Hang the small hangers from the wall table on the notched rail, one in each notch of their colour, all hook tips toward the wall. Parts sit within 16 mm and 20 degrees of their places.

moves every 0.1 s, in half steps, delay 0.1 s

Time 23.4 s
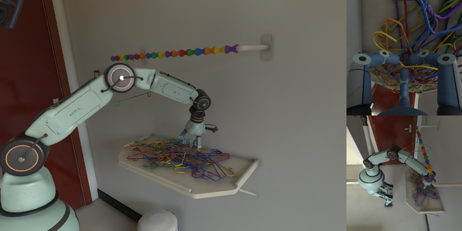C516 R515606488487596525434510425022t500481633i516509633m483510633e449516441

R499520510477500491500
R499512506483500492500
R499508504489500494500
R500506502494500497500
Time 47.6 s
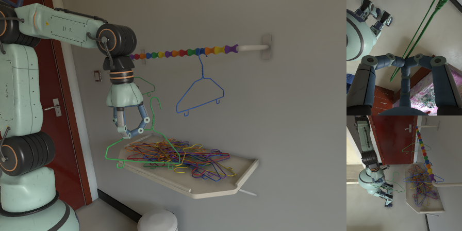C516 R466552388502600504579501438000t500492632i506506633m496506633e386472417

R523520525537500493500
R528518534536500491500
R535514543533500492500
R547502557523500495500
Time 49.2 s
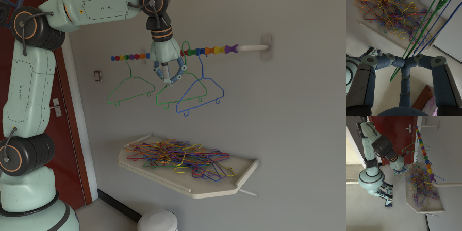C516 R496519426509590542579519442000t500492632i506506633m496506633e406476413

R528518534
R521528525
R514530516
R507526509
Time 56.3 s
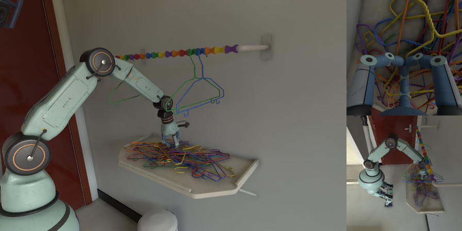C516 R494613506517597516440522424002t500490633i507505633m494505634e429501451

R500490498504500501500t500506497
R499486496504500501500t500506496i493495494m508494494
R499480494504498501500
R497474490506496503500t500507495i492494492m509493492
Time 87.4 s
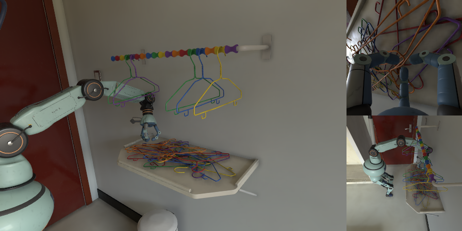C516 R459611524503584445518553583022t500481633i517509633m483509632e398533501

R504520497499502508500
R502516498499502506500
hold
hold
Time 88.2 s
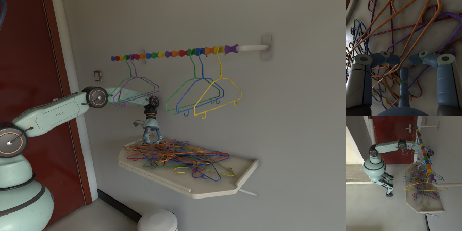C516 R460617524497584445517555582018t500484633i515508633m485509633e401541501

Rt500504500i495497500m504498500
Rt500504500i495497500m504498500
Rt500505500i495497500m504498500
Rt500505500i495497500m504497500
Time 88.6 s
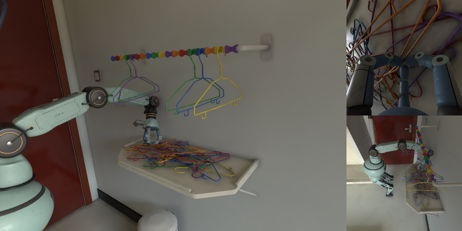C516 R460617524497584445517555582006t500489633i509505633m490506633e401541501

Rt500500499i495497499m504497500
Rt500499499m505497499
Rt500502499i498498498m503498499
Rt500506497i494496495m505497495
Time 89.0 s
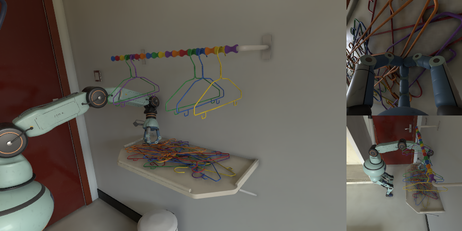C516 R460616524497584445517555582002t500489633i506504634m493504634e401541501

Rt500507497i493496494m506497495
Rt500507496i492495493m506496494
R500496500i492494493m507495494
R498490500499500496500t500507495i491493492m507494493
R496486499499500494500t500508495m508494493
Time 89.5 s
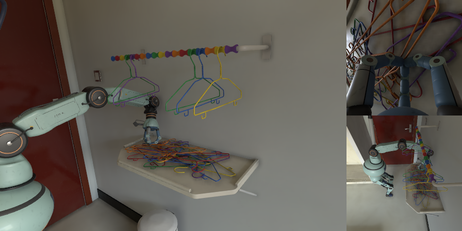C516 R460616524497584445517555582001t500491633i506505634m493505633e401541501

R494480499501498492500i490493491m509493492
R494474497499498490500t500509494i489492490m509493491
R489460492498500486500
R482450487498500482500t500510493i488491489m510492490
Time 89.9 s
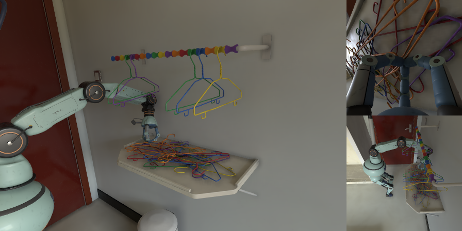C516 R459612524502583445519554582001t500491633i505505634m493506633e398533501

R468436480499496480500
R452426469501494480500i487491488m512492489
R439426460502494486500t500511492i487490487m512491488
R426432452505492495500
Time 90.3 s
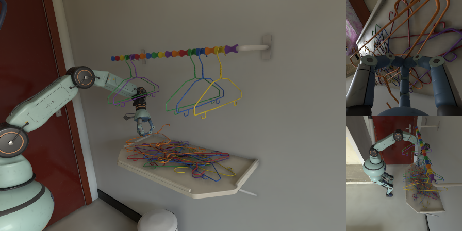C516 R453599519516582445525551582000t500491633i505505634m493506633e388513496

R422442449506490503500t500512491i485489486m513490487
R416444446507490507500i485489485m514490486
R414450446509490509500
R413454444509488511500t500513490i484488484m515489485
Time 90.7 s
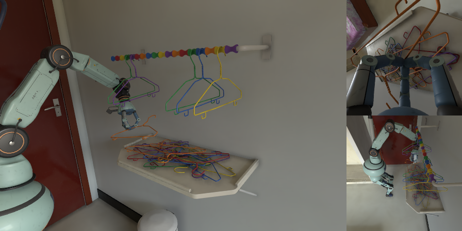C516 R436585508521584450519546586000t500491633i505505633m494506633e373491482

R411456442510488513500t500514490i483488483m516489484
R413458442510488513500
R411460440510488513500t500515489i482487482m517488483
R411462440510488513500t500515488i482487481m517488482
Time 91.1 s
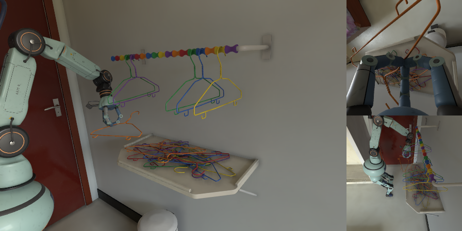C516 R416576496519589459507540591000t500492633i505505633m494506633e357477463

R413462440510488513500i481487480m518488481
R413462438510488513500
R414462436510486513500t500516487i480486479m519487480
R411460438510484515500i480486478m519487479
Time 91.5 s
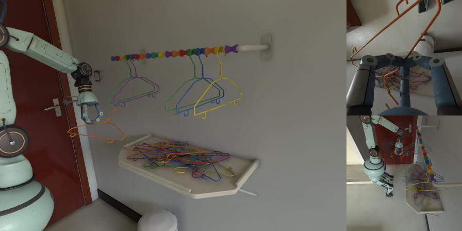C516 R397568483515594469495532595000t500492633i505505633m494506633e339471441

R417462442510484515500t500517486i479485477m520487478
R426468450508484513500
R441474462507486511500
R455480474503488510500
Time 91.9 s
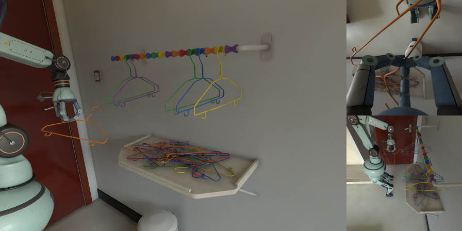C516 R379561470510597479481523595000t500492633i505505633m494506633e322474419

R474486486501490506500
hold
R498498500500500502500
hold
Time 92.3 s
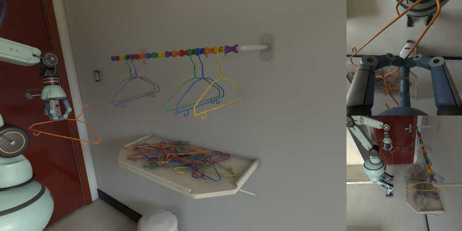C516 R372558466508598482473520594000t500492633i505505633m494506633e316477411

hold
R502500500
B500496500
B499491500
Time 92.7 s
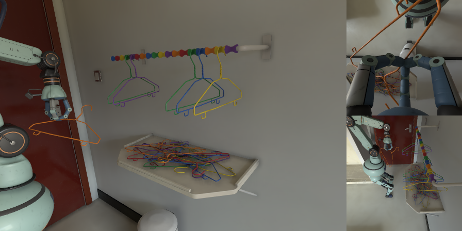C516 R373558466507598481474520594000t500492633i505505633m494506633e316477411

R502500498 B498487500
B498483500
B498478500
B498474500
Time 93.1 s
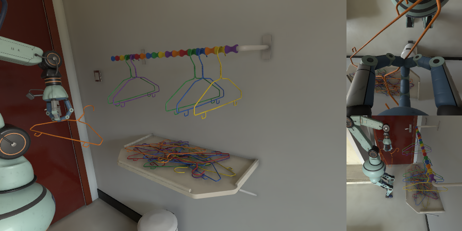C516 R377558462507598481474520594000t500492633i505505633m494506633e320477408

B498472499
B497469499
B497467500
B497465500
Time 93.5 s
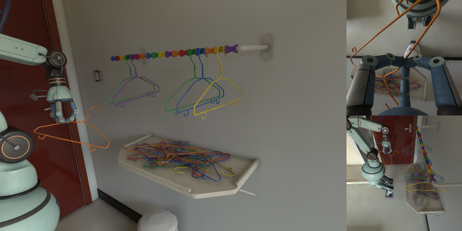C516 R386558453507598481474520594000t500492633i505505633m494506633e329477399

B496464500
B496463499
B496463499
B497463500
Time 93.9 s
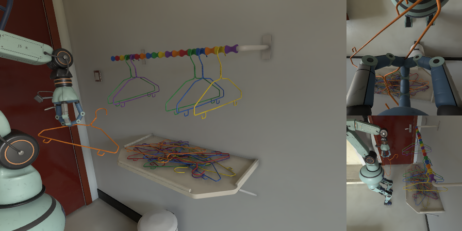C516 R398558441507598481474520595000t500492633i505505633m494506633e340477388

B497464500
B497466500
B497467500
B497471500
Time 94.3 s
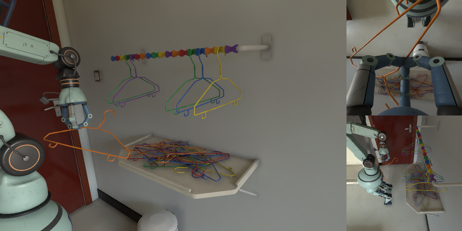C516 R410558431507598481474520595000t500492633i505505633m494506633e352477377

B497474499
B498477499
B498481500
B499485500
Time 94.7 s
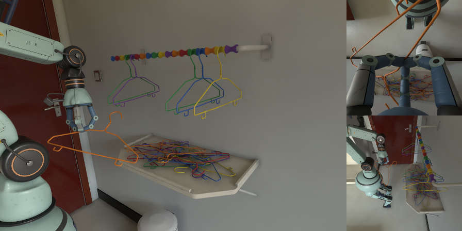C516 R418558423507598481474520595000t500492633i505505633m494506633e360477369

B499489500
B499493500
hold
hold
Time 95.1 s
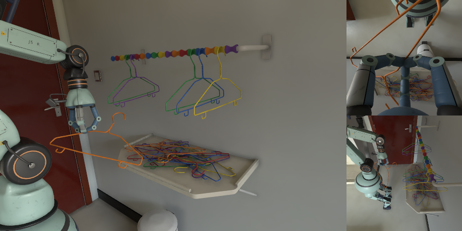C516 R421558420507598481474520595000t500492633i505505633m494506633e364477365

hold
hold
hold
R499498504497496504500t500516488i481486480m518487481
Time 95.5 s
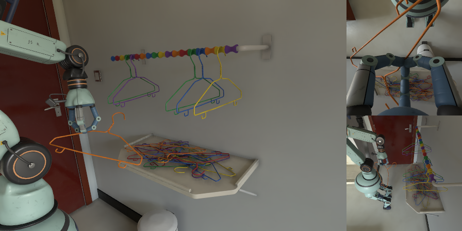C516 R420558420507598481474520595000t500492633i505505633m494506633e364477365

R498498512495490509500t500512491i485489485m514490486
R497496520492480511500t500510493i488491489m511492490
R495494524493472509500t500508495i491492491m508493492
R491494521494464503500t500507496i492493493m507494494
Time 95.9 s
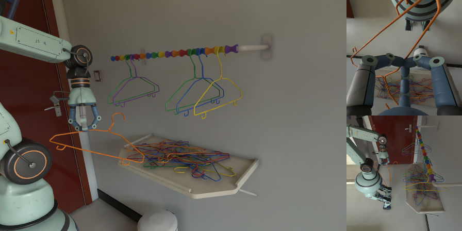C516 R420557423503597478463522590000t500492633i505505633m494506633e368476368

R489494519496458499500t500506497i494494494m505495495
R488496517498458498500t500505497i494494495
R488496515498462498500i495495495m504496496
R490496511500468498500t500504497m503496496
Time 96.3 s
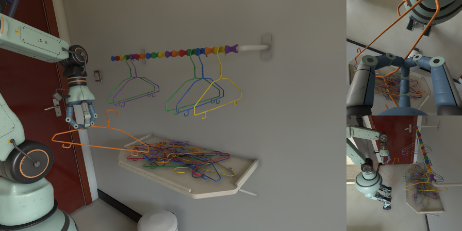C516 R418556427511597477438525574000t500491633i505505634m494506633e375475365

R493496509501474496500i496495496
R495496507503480494500
R497498506503486496500t500504498m503496497
R497500504502494498500
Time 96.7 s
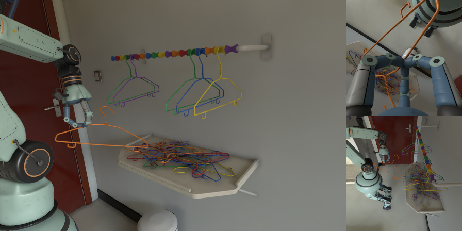C516 R417555429518596480426526562001t500491633i505505634m493506633e379476361

R500500502
Ri497496496m503497497
Rt500504498
Rt500505497i495495495m505496496
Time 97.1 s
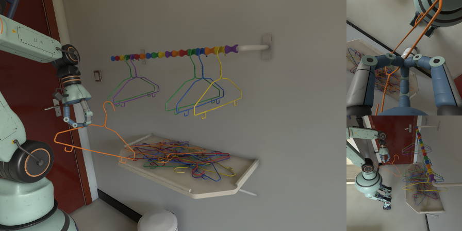C516 R416555429518596481425526561001t500491633i505505634m493506633e380477360

hold
hold
hold
R502500502504498499500
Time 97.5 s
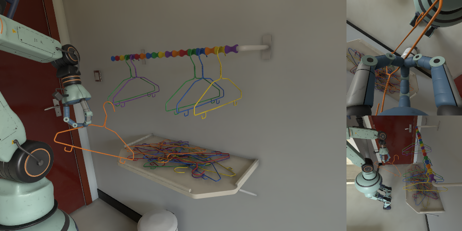C516 R416555429518596481425526561001t500491633i505505634m493506633e380477360

R503500504510498497500
R505502507516498498500
R507504509520498499500
R508504513525498497500
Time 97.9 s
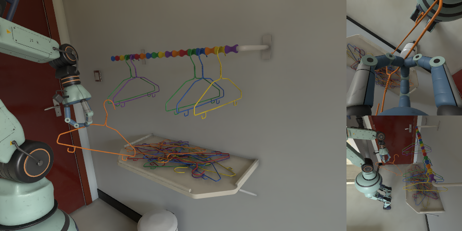C516 R417555431520597490424522562001t500491633i505505634m493506633e378478357

R512504518529496496500
R513504520533496494500
R515504522537496495500
R517504524537496497500
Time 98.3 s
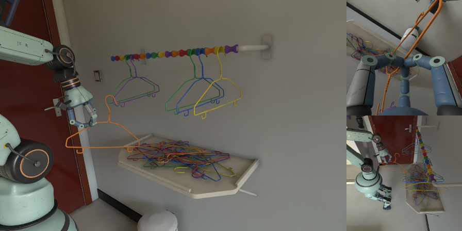C516 R420556435523597513423510563001t500491633i505505634m493506633e369481352

R520504529535496497500
R527500538533496494500
R538494549531496494500
R547482559521498497500
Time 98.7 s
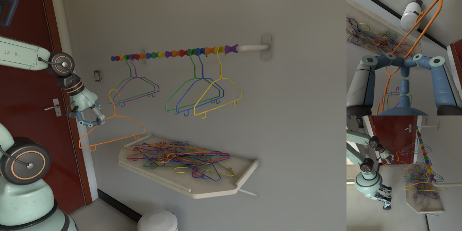C516 R426556444525589537421496562001t500491633i505505634m493506633e354484356

R554468568
R552452565
R545440556
R536428547
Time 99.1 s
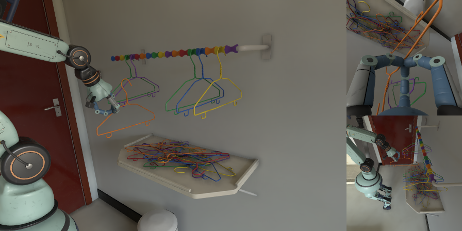C516 R437548458525587542421493561001t500491633i505505634m493506633e361477368

R531420540
R528414534
R524414531
R524422529
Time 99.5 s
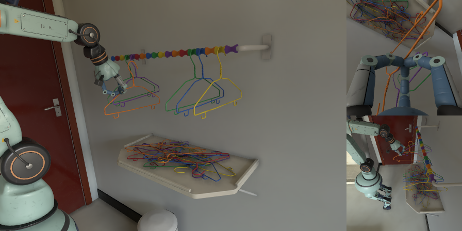C516 R444530466526587542421493561001t500491633i505505634m493506633e368474375

R526434532
R529454536
R531474540
R529500538
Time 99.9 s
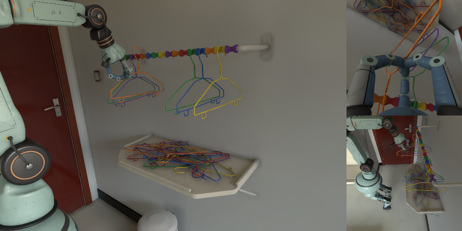C516 R450517473526587542421493561001t500491633i505505634m493506633e375472382

R526520534
R519528523
R512530514
R507526507
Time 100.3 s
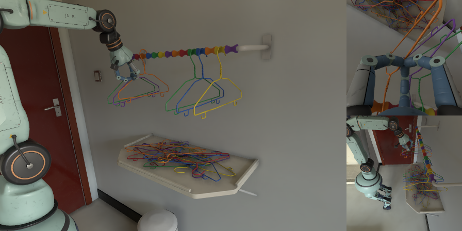C516 R455521480526587543421493561001t500491633i505505634m493506633e381471388

R503520504
R502516502
R500510500
R500504500
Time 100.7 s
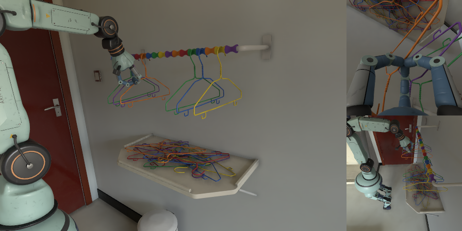C516 R455526481526587543421493561001t500491633i505505634m493506633e382471389

hold
hold
R500502502t500503498i497496496m503496497
Rt500498499i502499498m498499498
R498502502t500492500i509503499m493502499
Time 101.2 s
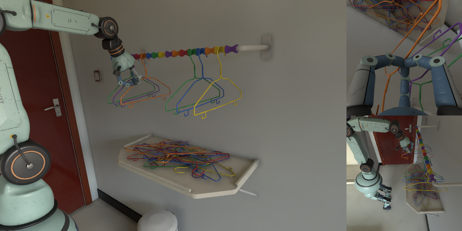C516 R455526481526587543421493561001t500491633i505505634m493506633e382471389

Rt500491500i511504500m491504500
Rt500492500
R500502502
Rt500499500i502501500
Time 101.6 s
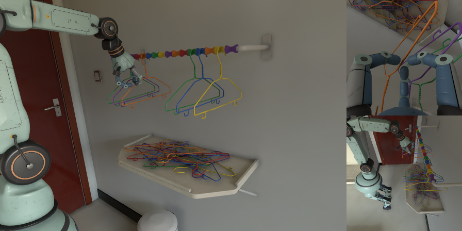C516 R455526481526587543421493561018t500482633i515508633m485509632e382471389

R498498502
R493484493
R494470483
R512470473492504501500
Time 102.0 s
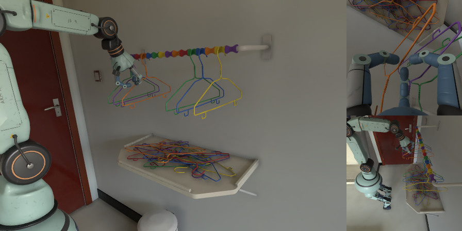C516 R455525481526587543421493561022t500481633i516509633m484510633e381471389

R536484471483508504500
R568526477479512509500
R585566485480516513500
R586592491486518516500
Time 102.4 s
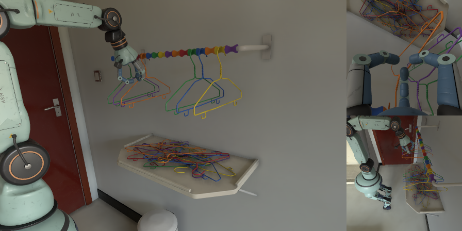C516 R462523475525591533425497566022t500481633i516509633m484510633e385471394

R577602494493516519500
R565608497502516518500
R558614502504518517500
R550616507504520517500
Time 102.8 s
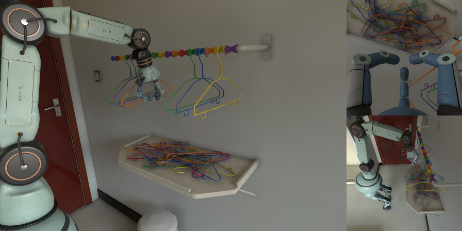C516 R479545473514596525434491575022t500481633i516509633m484510633e400474407

R547616510502522516500
R545616514500522514500
R544616518498524514500
R543618522494526513500
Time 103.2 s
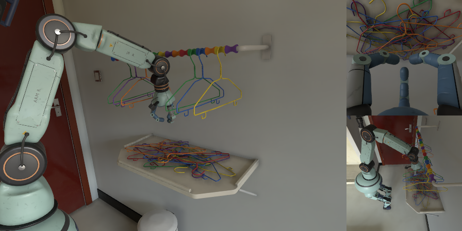C516 R489571475506597524449482584022t500481633i516509633m484510633e416481417

R543614524492524511500
R539602525492522511500
R533586523493520509500
R526564518495516505500
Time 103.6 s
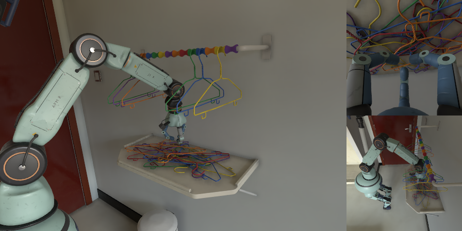C516 R498596480500598519467482593022t500481633i516509633m484510633e433494428

R518546513497510504500
R507520507
R502506502500502500500
hold
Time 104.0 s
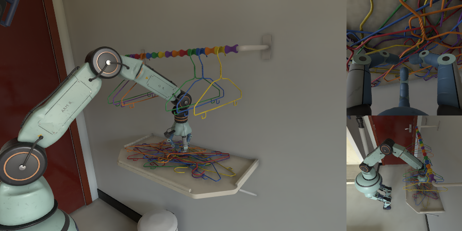C516 R503606483497599516475484595022t500481633i516509633m484510633e440502433

hold
R502506502500502502500
R505512505500504502500
R509520507499506504500
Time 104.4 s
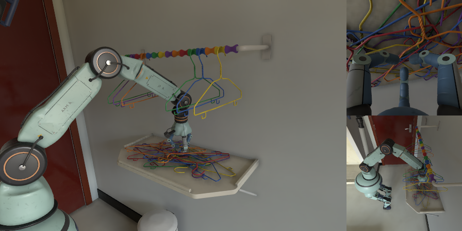C516 R503607483497599516476484596022t500481633i516509633m484510633e440503433

R511524508499508504500
R509526507499506504500
R505524505499504504500
R504518503497504504500
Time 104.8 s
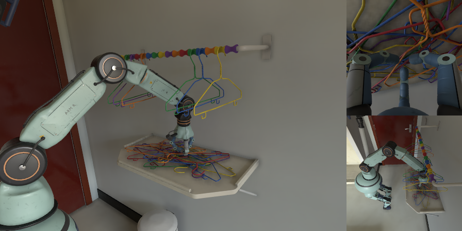C516 R505612485495599516481483597022t500481633i516509633m484510633e444507435

R504512503
hold
hold
R500500500
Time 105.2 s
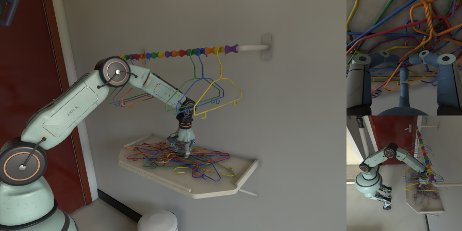C516 R505614486493599515483484597022t500481633i516509633m484510633e446510436

hold
Rt500505500i495497500m504497500
hold
Rt500505500m504497500
Rt500504500i495497500m505497500
